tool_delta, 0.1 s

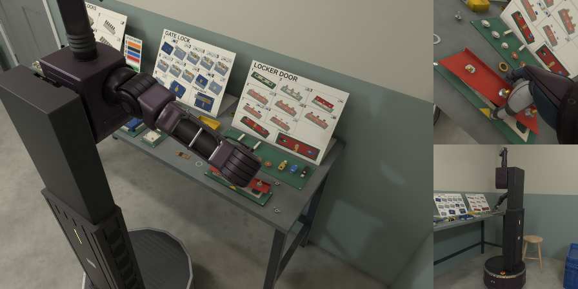R 87 973 861, -12 99 -12, 44 16 88, 67, tips 13 -1 105, 20 79 106, 5 79 105, -8 34 56, -18 33 50. Base. Camera 1803, 0 68 73, 100 0 0

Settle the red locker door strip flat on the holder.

R500500500500500500496t500503500i500497500m500495500r500500500l500501500 B500500500
